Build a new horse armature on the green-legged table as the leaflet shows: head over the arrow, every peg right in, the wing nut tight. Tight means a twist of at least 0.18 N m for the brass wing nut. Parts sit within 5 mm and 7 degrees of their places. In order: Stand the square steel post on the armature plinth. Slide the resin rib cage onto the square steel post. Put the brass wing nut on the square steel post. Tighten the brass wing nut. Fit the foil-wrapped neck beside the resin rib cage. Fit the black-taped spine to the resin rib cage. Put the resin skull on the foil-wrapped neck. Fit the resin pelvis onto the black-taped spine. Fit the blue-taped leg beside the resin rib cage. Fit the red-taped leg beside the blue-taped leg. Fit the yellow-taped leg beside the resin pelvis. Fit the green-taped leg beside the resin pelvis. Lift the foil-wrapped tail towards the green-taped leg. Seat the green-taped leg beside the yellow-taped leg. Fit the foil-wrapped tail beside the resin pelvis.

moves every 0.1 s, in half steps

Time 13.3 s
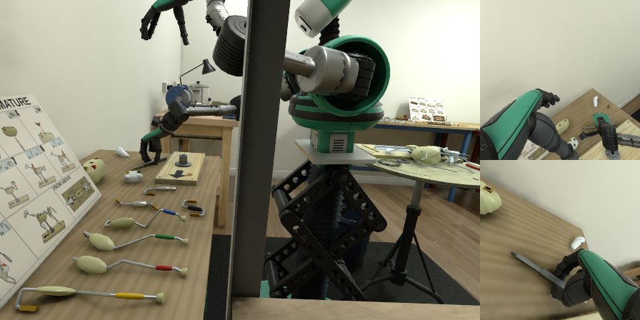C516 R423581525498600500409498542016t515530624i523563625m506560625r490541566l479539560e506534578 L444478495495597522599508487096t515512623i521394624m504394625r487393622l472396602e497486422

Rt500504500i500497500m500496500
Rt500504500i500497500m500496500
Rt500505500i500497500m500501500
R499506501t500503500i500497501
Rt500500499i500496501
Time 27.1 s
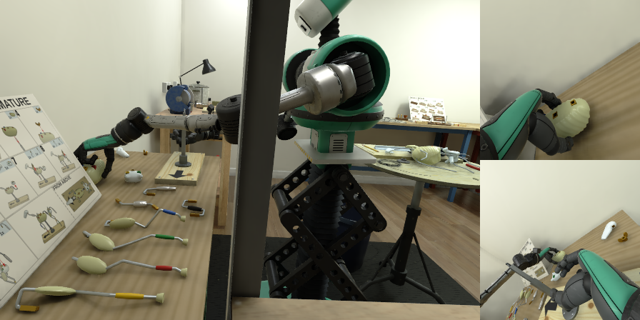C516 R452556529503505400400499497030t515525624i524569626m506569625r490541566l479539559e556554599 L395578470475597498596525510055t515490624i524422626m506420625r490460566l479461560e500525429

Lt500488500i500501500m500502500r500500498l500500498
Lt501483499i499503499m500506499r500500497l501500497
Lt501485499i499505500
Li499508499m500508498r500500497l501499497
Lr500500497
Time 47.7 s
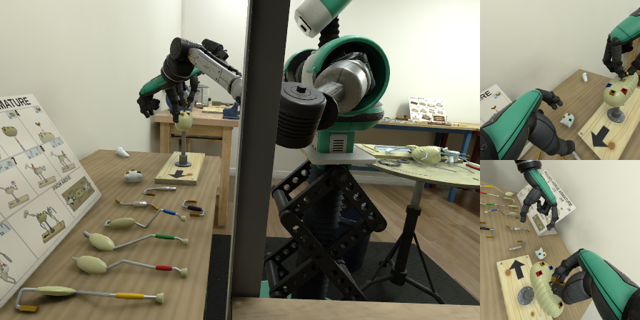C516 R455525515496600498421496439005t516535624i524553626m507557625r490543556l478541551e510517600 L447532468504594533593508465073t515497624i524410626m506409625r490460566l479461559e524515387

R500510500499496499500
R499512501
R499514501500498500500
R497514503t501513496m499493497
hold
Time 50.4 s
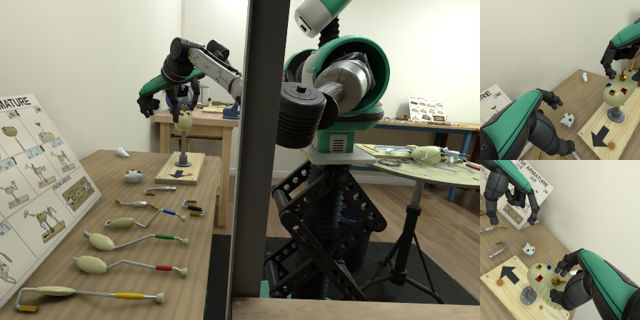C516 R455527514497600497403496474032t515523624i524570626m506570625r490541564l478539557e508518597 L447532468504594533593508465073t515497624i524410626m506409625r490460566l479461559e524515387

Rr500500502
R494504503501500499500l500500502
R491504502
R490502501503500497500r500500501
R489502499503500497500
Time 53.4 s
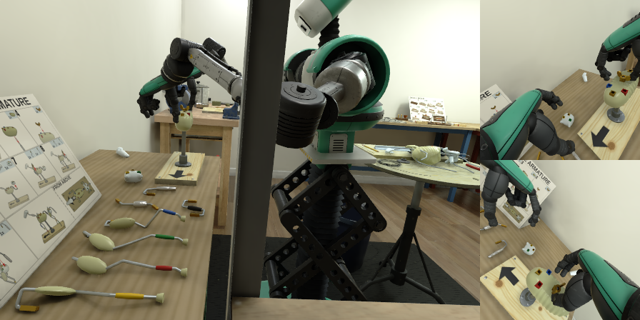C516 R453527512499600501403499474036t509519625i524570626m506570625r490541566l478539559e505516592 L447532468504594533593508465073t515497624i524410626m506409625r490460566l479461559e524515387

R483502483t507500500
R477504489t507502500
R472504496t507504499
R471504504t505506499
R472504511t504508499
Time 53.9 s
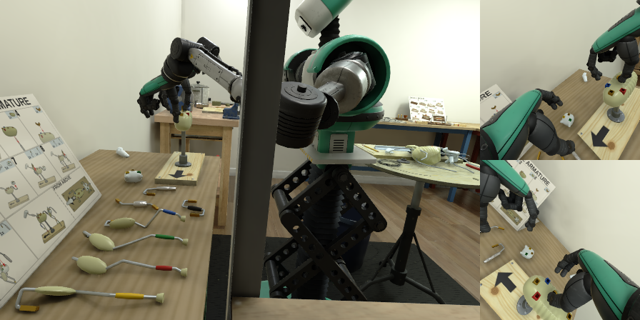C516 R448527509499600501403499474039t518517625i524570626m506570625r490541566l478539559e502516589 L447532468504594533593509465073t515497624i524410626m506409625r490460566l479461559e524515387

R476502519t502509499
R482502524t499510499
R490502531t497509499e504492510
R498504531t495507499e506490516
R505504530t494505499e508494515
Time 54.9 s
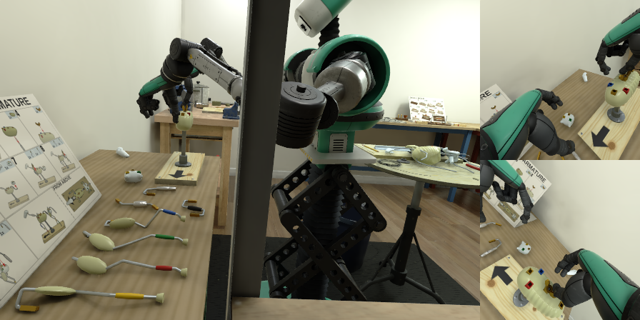C516 R451527516498600501403499475021t513534622i524570626m506570625r490541566l478539559e506515596 L447533468504594533593508465073t515497624i524410626m506409625r490460566l479461559e524515387

R520506490t494485502
R514506482t498485502
R507504478t502489502
R497504476t505493501
R488504478t507496501
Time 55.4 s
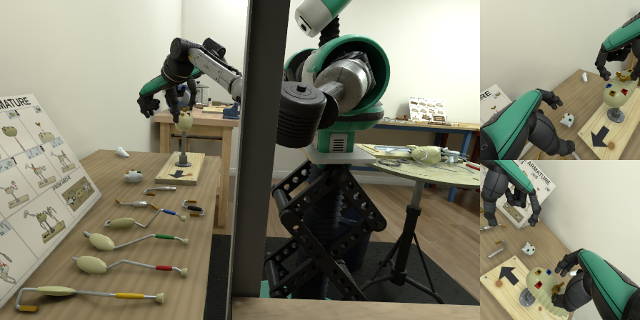C516 R453527511499600501403499474038t508517625i524570626m506570625r490541566l478539559e505516593 L447532468504594533593508465073t515497624i524410626m506409625r490460566l479461559e524515387

R483504483t508499500
R477502489t508502500
R473502497t507505500
R471502504t506508500
R474504513t504509500
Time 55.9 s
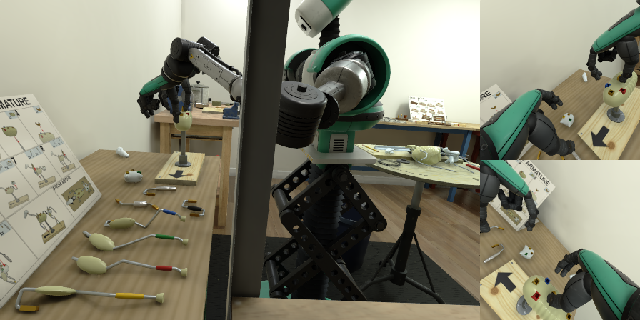C516 R448527509499600501403500474040t517515625i524570626m506570625r490541566l478539559e502515589 L448532468504594533593509465073t515497624i524410626m506409625r490460566l479461559e524515387

R478504517t502511499
R482504524t499511499
R488504529t497511498
R497504532t495509499
R505502530t493506499
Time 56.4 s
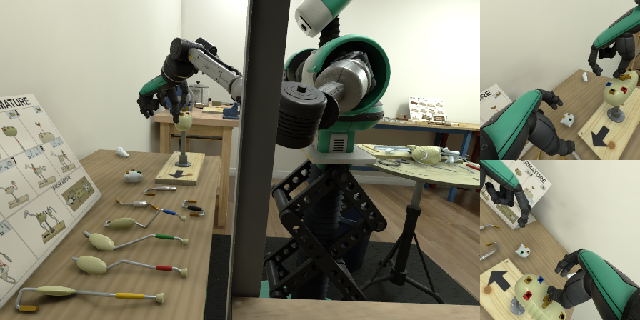C516 R446527514499600501403499474028t522528624i524570626m506570625r490541566l478539559e504515592 L447532467504594533593508465073t515497624i524410626m506409625r490460566l479461559e524515387

R513502526t492503499
R517504522t491499500
R522506515t490496500
R524506508t490491501
R521506500t491488502
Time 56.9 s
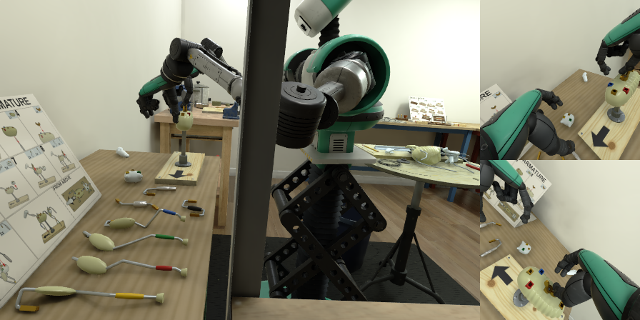C516 R451527516498600501403499475020t513535621i524570626m506570625r490541566l478539559e506516595 L447533467504594533593508465073t515497624i524410626m506409625r490460566l479461559e524515387

R519506491t494484503
R515506484t497483503
R510506478t500483502
R500504476t503488501
R490504477t505493501
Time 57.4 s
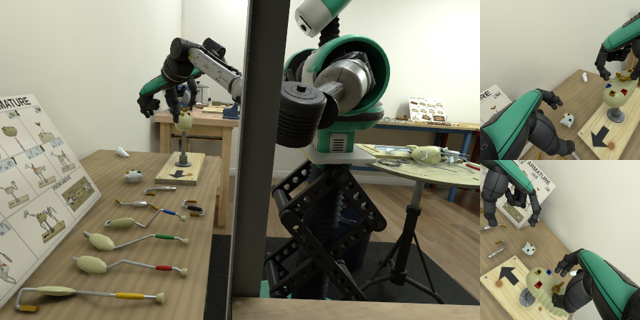C516 R453527511499600501403499474039t508516624i524570626m506570625r490541566l478539559e505516592 L447532468504594533593508465073t515497624i524410626m506409625r490460566l479461559e524515387

R483504483t507497501
R477502489t508502501
R476504497t508505500
R479504503t507508500
R484506506t506510500
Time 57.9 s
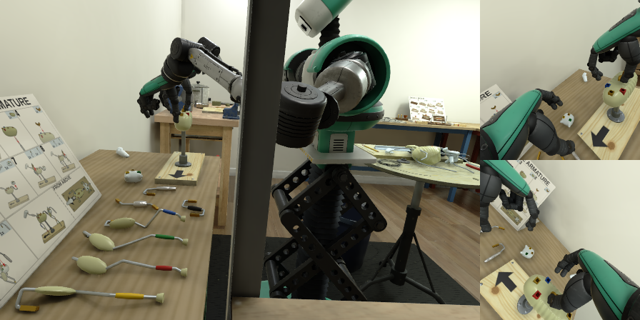C516 R449527509499600501403499474041t516514625i524570626m506570625r490541566l478539559e503516589 L448532468504594533593509465073t515497624i524410626m506409625r490460566l479461559e524515387

R490504504t504511499
Rt502512499
Rt500511498
Rt499510498
hold
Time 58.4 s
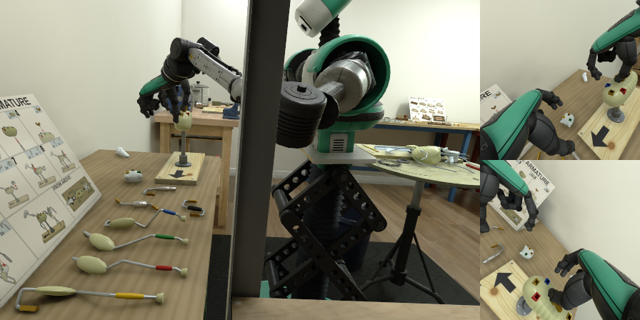C516 R448527509499600501403499474032t519523624i524570626m506570625r490541566l478539559e503516589 L447532468504594533593508465073t515497624i524410626m506409625r490460566l479461559e524515387

Rt498507499
Rt497505499
hold
R494504505t497503500
R491504505497500500500t497502500
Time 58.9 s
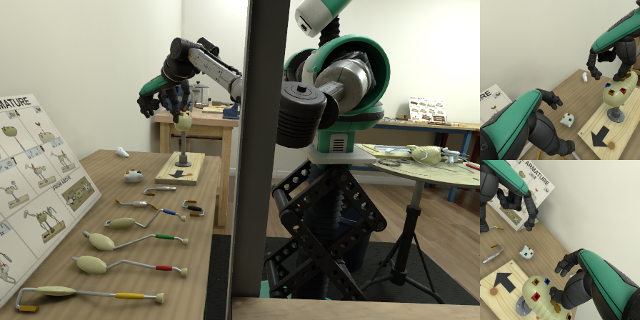C516 R448527510499600501403499475029t517526624i524570626m506570625r490541566l478539559e503516589 L447532468504594533593508465073t515497624i524410626m506409625r490460566l479461559e524515387

R488502508t497501500e493492495
R488502511t497501500 Le515492487
R487504512t497501500
R488502513t497501500
R491504514t497501499
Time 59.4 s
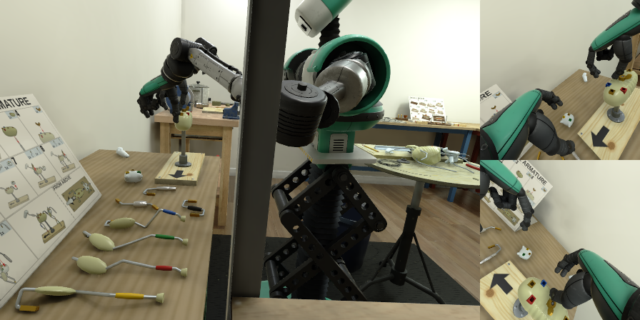C516 R446527511499600500403499475030t516525625i524570626m506570625r490541566l478539559e503515590 L447532468504594533593509465073t515497624i524410626m506409625r490460566l479461559e524514387

R492504515
R493504517t497500499
R495504518t496499500
R499504517
R502504517t496498500
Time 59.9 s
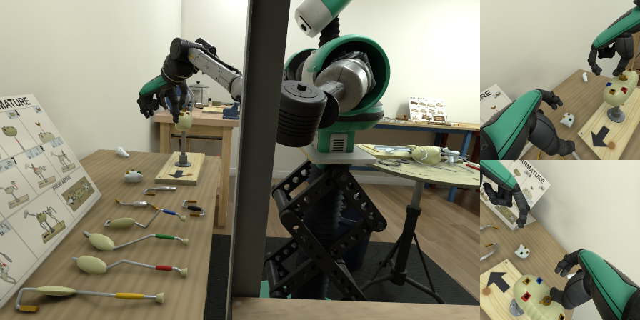C516 R445527514499600500403499475029t516526624i524570626m506570625r490541566l478539559e504515592 L447532467504594533593508465073t515497624i524410626m506409625r490460566l479461559e524514387

R503504516t496497500
R505504514t496496500
R508504515t497495501
R509504513t497495501
R511504509t498495501
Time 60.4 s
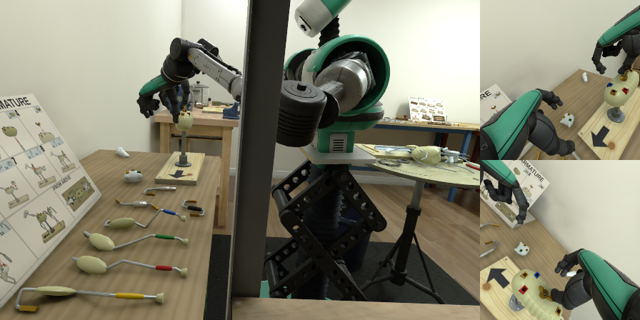C516 R447527517499600500403499475030t513525624i524570626m506570625r490541566l478539559e506515595 L447532468504594533593508465073t515497624i524410626m506409625r490460566l479461559e524514387

R511504506t499495501
R511504503
R511504501t501495500
R510502499t502496500
R510502499t503497500
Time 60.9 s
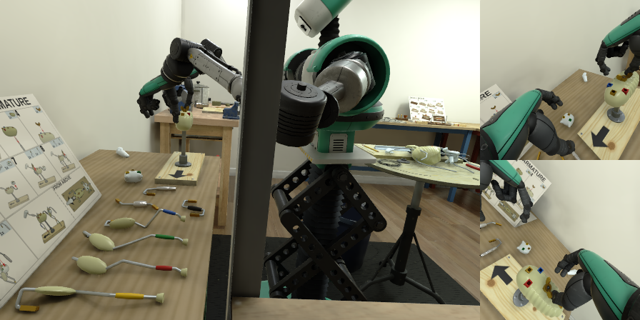C516 R450527517499600500403499474033t512522624i524570626m506570625r490541566l478539559e507516596 L447532468504594533593508465073t515497624i524410626m506409625r490460566l479461559e524514387

R510502496
R509502495t504498500
R506502492
R505502490t504499500
R503502489
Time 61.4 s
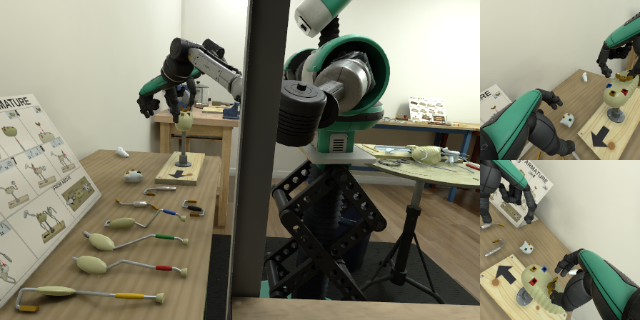C516 R452527515499600500403499475034t514522624i524570626m506570625r490541566l478539559e507516595 L447532468504594533593508465073t515497624i524410626m506409625r490460566l479461559e524514387

R503502489
R501502489
R498502489t504500501
R495502488
R492504488t504502501
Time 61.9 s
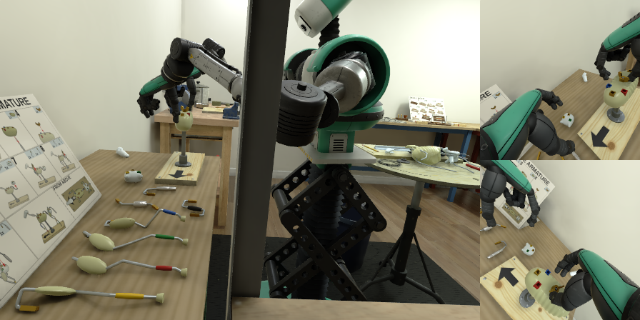C516 R453527512499600500403499474035t514520625i524570626m506570625r490541566l478539559e505516593 L447532468504594533593508465073t515497624i524410626m506409625r490460566l479461559e524514387

R491504490t504503500
R489502491
R486502494t504504500
R485502495t503505499
R483504496t503506499
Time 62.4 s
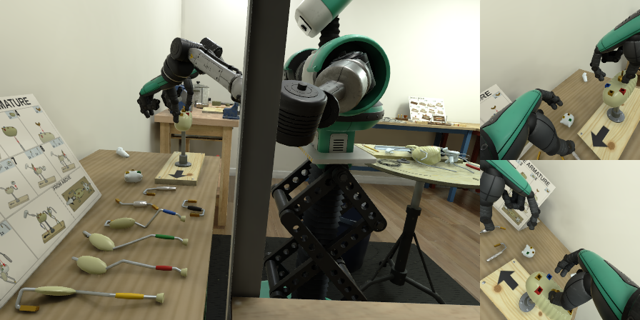C516 R450527510499600500403499474036t516519625i524570626m506570625r490541566l478539559e503516591 L447532468504594533593508465073t515497624i524410626m506409625r490460566l479461559e524514387

R483504499
R483502502t503508499
R481502503t502510499
R480504505t501511498
R480504507t500513498
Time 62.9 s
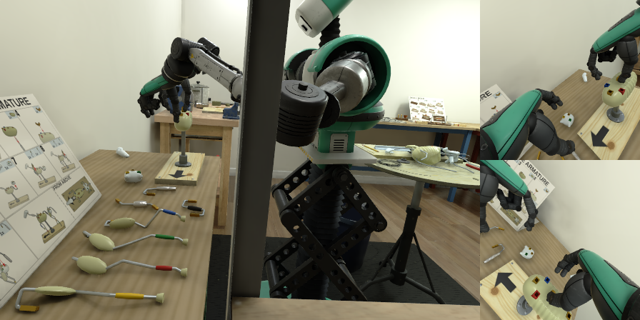C516 R448527510499600500403499474040t518516625i524570626m506570625r490541566l478539559e503516590 L448532468504594533593509465073t515497624i524410626m506409625r490460566l479461559e524514387

R496504501t499515497
R499504499t498518497
Rt498518497
Rt499517497
Rt500518497
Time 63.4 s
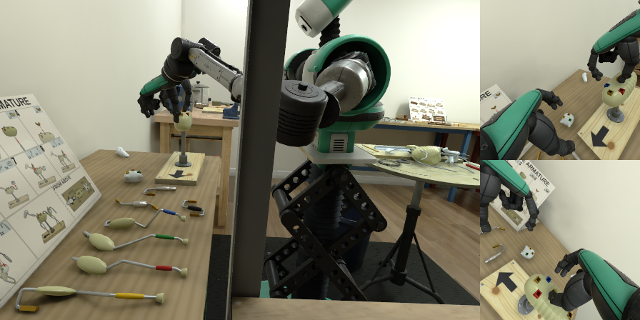C516 R449527509499600500403499474036t516519625i524570626m506570625r490541566l478539559e503516590 L448532468504594533593509465073t515497624i524410626m506409625r490460566l479461559e524515387

Rt500518496
R486502502t500518496
R483502502t500519496
R480502502500502500500
R479502503t500520496
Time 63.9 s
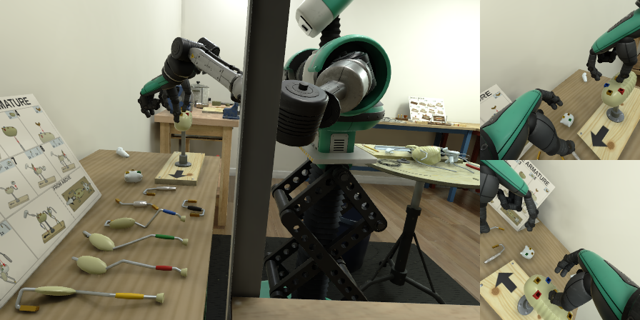C516 R448527509499600500403499475036t516520625i524570626m506570625r490541566l478539559e503516589 L448532468504594533593509465073t515497624i524410626m506409625r490460566l479461559e524514387

R476502506t499521495
R474502507
R474502507t499523495
R474502510t498525494
R472504511
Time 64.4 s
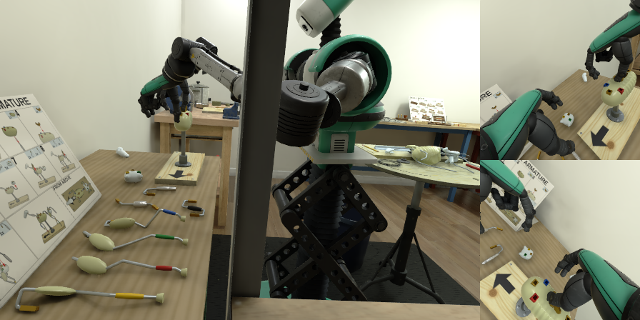C516 R447527510500600500403500475038t518517625i524570626m506570625r490541566l478539559e502516589 L448532468504594533593509465073t515497624i524410626m506409625r490460566l479461559e524515387

R472504514t496528493
R471504515t495529493
R471504518t494531492
R471504518t493532491
Rt491534490
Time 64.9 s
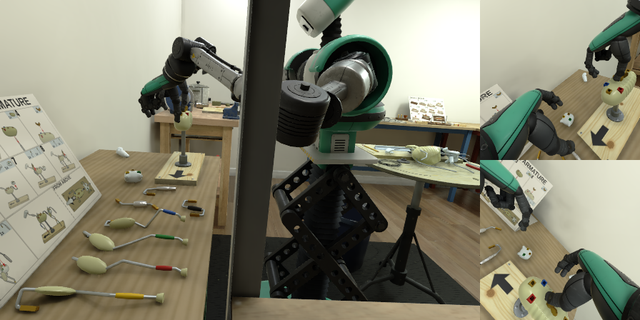C516 R446527511500600500403500475040t521516625i524570626m506570625r490541566l478539559e503516589 L448532467504594533593509465073t515497624i524410626m506409625r490460566l479461559e524515387

Rt490535490
Rt489537489
Rt488538488
hold
R471504515t487538487
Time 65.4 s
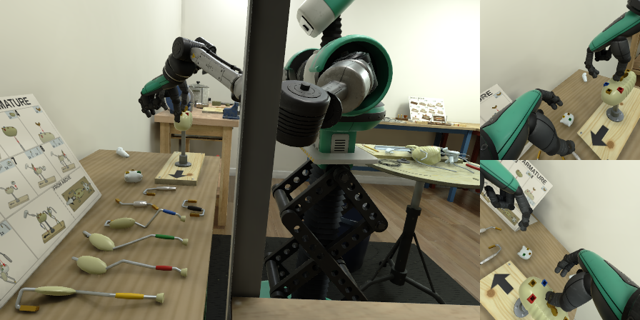C516 R446527511500600500403500475039t521517625i524570626m506570625r490541566l478539559e503516589 L448532467504594533593509465073t515497624i524410626m506409625r490460566l479461559e524515387

R468504521t486539487
R463504525
R465504526500498503500t486534487
R479506519t499495502
R492504512501498501500t506475510
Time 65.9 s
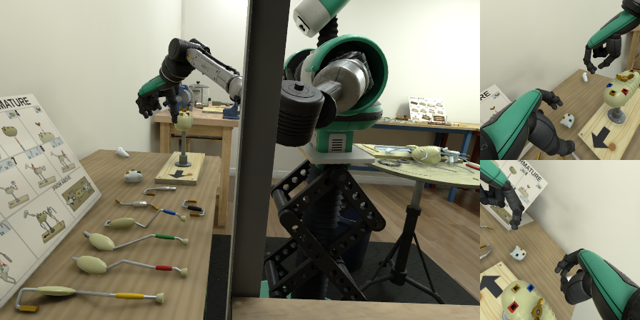C516 R440528515499600500403499475007t507548616i524570626m506570625r490541566l478539559e503515591 L446533468504594533593508465073t515497624i524410626m506409625r490460566l479461559e523515387

R498500507t507472511
Rt506481506
hold
hold
hold
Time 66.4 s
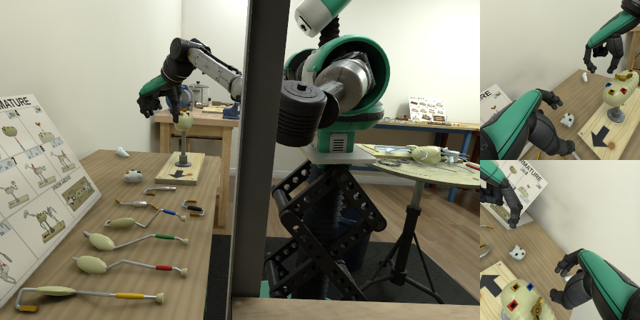C516 R440527515498600500403499474031t515524625i524570626m506570625r490541566l478539559e503515591 L447533468504594533593508465073t515497624i524410626m506409625r490460566l479461559e524514387

hold
hold
hold
R499504501
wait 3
Li499499500
Lt500503500i498496500m500511498
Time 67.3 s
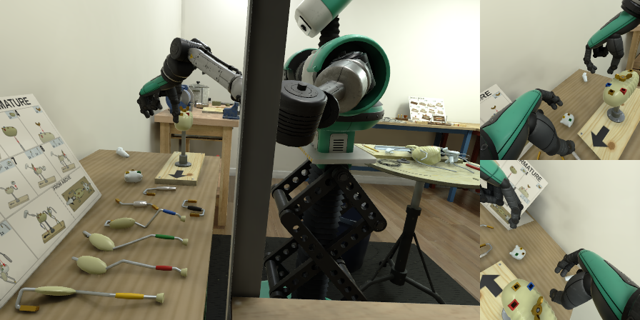C516 R440527515498600501403498474032t515524625i524570626m506570625r490541566l478539559e503515591 L447532468504594533593508465073t515497624i524410626m506409625r490460566l479461559e524514387

Lt500508500i495491500m499528487
Lt500513499i494488499m499543465
Lt500512499i493489498m500534458
Lt500508499m501519463
hold
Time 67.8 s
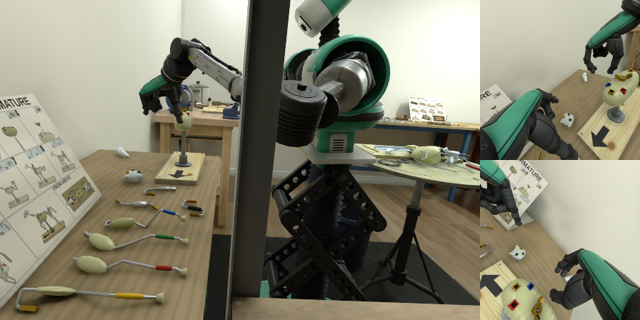C516 R440527515498600500403498474032t515524625i524570626m506570625r490541566l478539559e503515591 L447532468504594533593508465072t515511623i516395624m506455582r490460566l479461559e524514387

Lm501501492
Lm500500498
R499502501 L496504501500502500500t500496501i500504501
R501502501 L496510496499506501500t500491501i500510501
R506502497 L495520488496512501500t500486501i500512501
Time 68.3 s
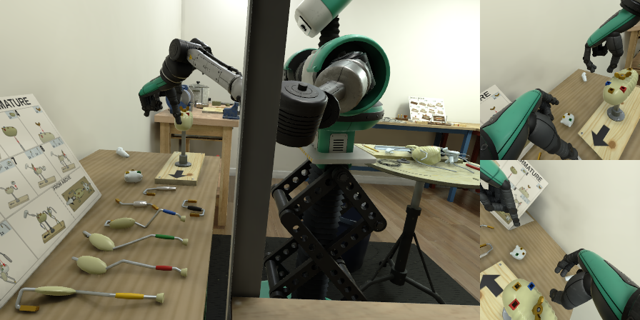C516 R441527515498600500403498474032t515524625i524570626m506570625r490541566l478539559e503515591 L447533467504595532592509462062t515506624i515403626m506456575r490460566l479461559e524515387

R510502496 L493532480494518503500t500487499i500510500
R515502492 L490544471493526504500t500488493i500510491
R517502492499500499500 L491550465488532505500t500488486i500512485
R522502491 L491554463488534505500t501489484i501511483
R522502491 L489556461488534505500t501491488i501510489
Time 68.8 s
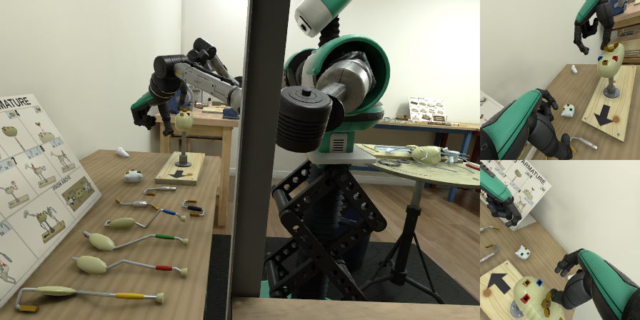C516 R446527512498600500403498475031t514525625i524570626m506570625r490541566l478539559e504516591 L446545458507597523579508440032t516486610i516422610m506456575r490460566l479461559e526517386

R522502491 L491556460488534505500i500503496
R522500488t502497500 L491554460488536505500i501503499
R522492488t504494501 L491554460490536507500t500497500i500501500
R519482488t507491501 L494554460490536507500t500498499i501503499m500500499r500500499
R516470491499500499500t509489502 L495554459488536505500t500499500i500501500r500499500
